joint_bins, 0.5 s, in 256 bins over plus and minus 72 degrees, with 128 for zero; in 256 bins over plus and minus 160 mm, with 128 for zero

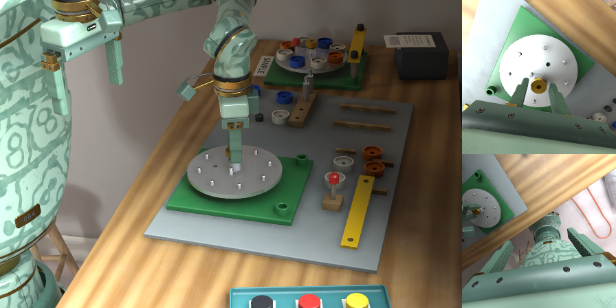R joints 137 12 -87 102 -90 113 -125, 349 12 294, 0 0 -100, 0 -100 0, 110. L joints 111 61 -100 121 127 -105 130, 431 270 87, 0 0 -100, -62 79 0, 41. Torso joints 268. Base. Camera 1135 -722 794, -50 70 -51, 82 57 -4

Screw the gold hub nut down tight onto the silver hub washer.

128 128 128 128 128 128 128 255 134 127 121 128 128 132 178 95 128 128 128 128
